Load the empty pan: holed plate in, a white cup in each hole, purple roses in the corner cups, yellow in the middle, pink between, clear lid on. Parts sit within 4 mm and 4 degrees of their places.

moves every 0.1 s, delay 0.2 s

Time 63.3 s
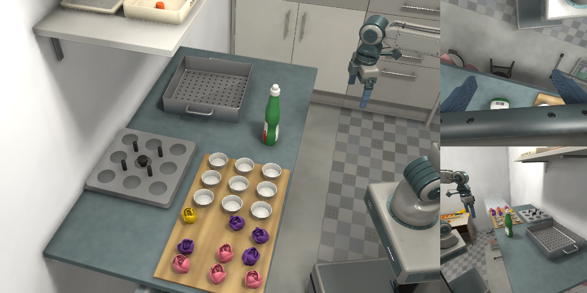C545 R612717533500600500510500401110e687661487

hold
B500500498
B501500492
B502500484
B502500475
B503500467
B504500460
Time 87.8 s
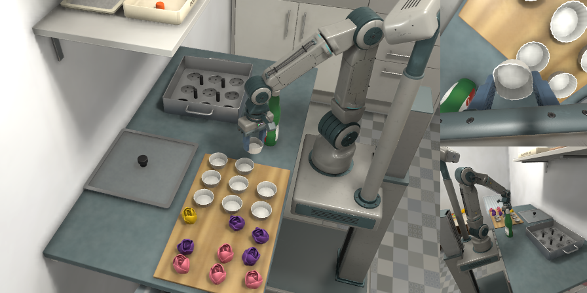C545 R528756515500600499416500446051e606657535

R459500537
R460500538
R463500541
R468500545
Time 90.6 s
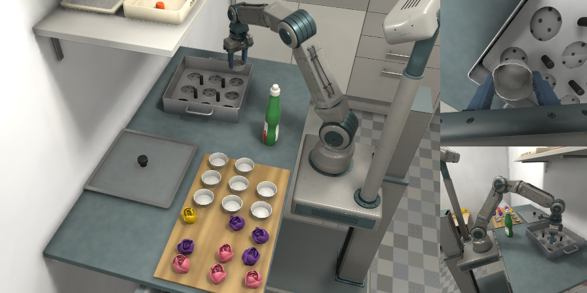C545 R519756632500600499416499446053e562671559

R499537500e487509505
R500531499e488509504
R500524499
R500514500
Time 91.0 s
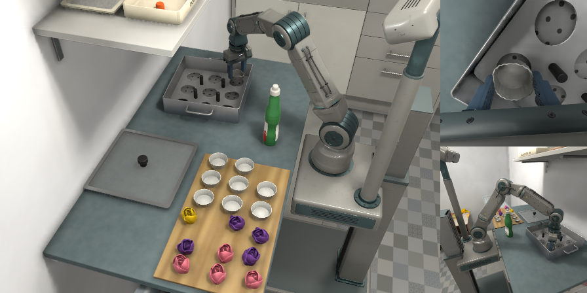C545 R518771632500600499416500446053e558675562

R500506501501500500518
hold
hold
hold
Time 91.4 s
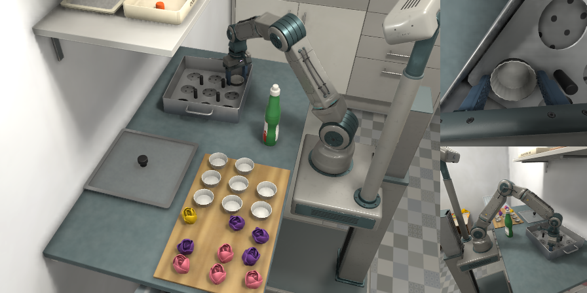C545 R518777632500600500416500446071e555677563

R500499500
R500493500
R500487500
R501489500
hold
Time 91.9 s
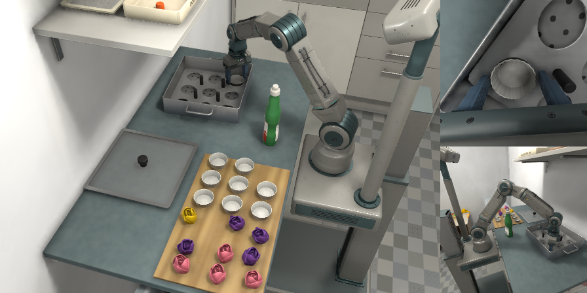C545 R518775632500600500416500446071e556676563

hold
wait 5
R500498500
R500491500e500491500
R500482500e500482500
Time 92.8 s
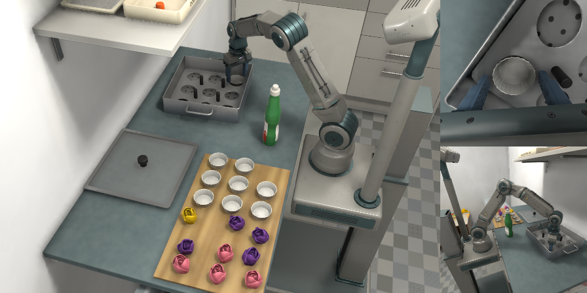C545 R518773632500600500416500446071e557675562

R500476500e500477500
R501475500e501477500
R500476500e501478500
R500481500e499480501
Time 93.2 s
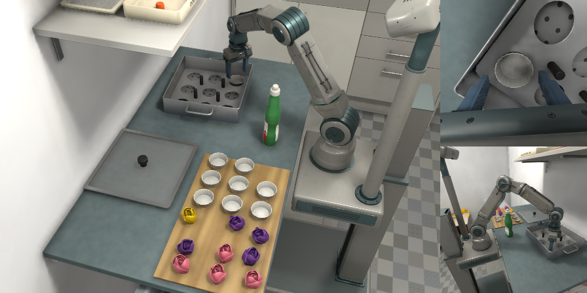C545 R518766632500600500416500446071e557669562

R500489500e498484501
hold
hold
hold
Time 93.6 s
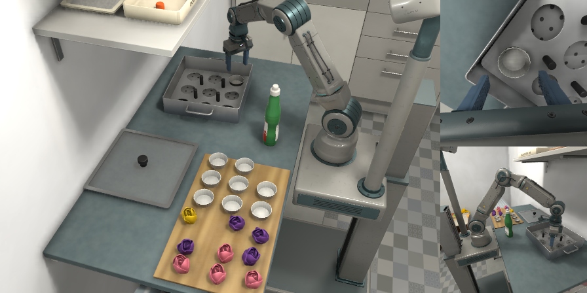C545 R518758632500600500416500446071e557661562

hold
hold
hold
Re505499504
hold
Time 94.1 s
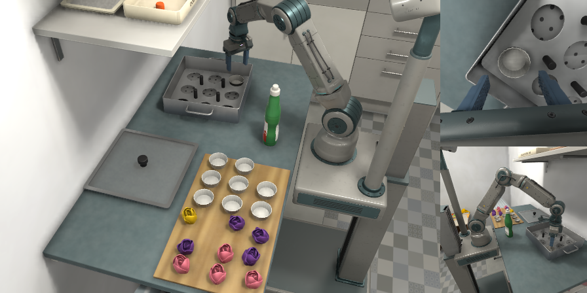C545 R518758632500600500416500446071e557660562

hold
hold
R497500483500495500500
R495500467500490500507
